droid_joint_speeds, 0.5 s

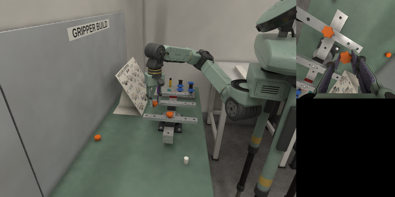R joints 57 107 -66 114 -64 104 -67, 620 31 205, 1 0 -100, 75 66 1, 32. Torso joints 610. Base. Camera 355 824 644, 31 -84 -45, -94 -35 -1

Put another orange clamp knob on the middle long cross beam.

[0.70, -0.02, 0.15, 0.15, 0.12, 0.05, -2.11, 0.83, 0.001, 0.000, 0.000, 0.000]
